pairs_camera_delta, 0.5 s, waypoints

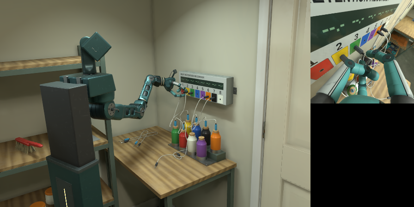R 196 -78 1727, 86 46 -24, -47 49 -73, 30, tips 0 29 107, 17 10 153, -17 10 152. Base. Camera 755, -5 -97 -25

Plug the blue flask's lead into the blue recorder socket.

position x=-61 y=+26 z=-34 rotation rx=+0.6 ry=-5.1 rz=+5.7 grip=-1 thumb thumb_x=+0 thumb_y=+0 thumb_z=+0 index index_x=+0 index_y=+0 index_z=+0 middle middle_x=+0 middle_y=+0 middle_z=+0 | base forward=+0 left=+0 turn_left=+0.0
